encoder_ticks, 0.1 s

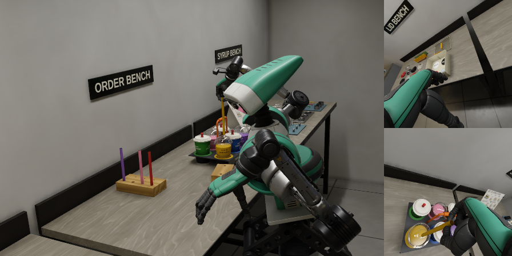R joints 93 127 -42 115 -93 98 -136, 259 -574 327, 0 1 -100, 57 -82 -1, 3, tips 18 32 107, 18 57 108, 6 44 73, -10 40 65, -21 39 58. L joints -44 46 113 121 103 -106 -11, 196 521 260, 0 0 -100, -100 0 0, 96, tips 15 12 123, 21 -106 124, 4 -106 125, -13 -107 122, -28 -104 102. Torso joints 175. Base. Camera 132 1493 751, 13 -96 -26, -99 -12 -5
3102,3490,1572,3361,990,3159,498,3,18,32,107,18,57,108,6,44,73,-10,40,65,-21,39,58,1544,2568,3338,3425,3224,837,1925,96,15,12,123,21,-106,124,4,-106,125,-13,-107,122,-28,-104,102,175,0,0,2048

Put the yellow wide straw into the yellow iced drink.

3107,3501,1551,3387,968,3134,506,2,18,33,106,18,57,107,6,44,73,-10,40,65,-21,39,58,1544,2567,3338,3425,3224,837,1925,96,15,12,123,21,-106,124,4,-106,125,-13,-107,122,-28,-104,102,175,0,0,2048
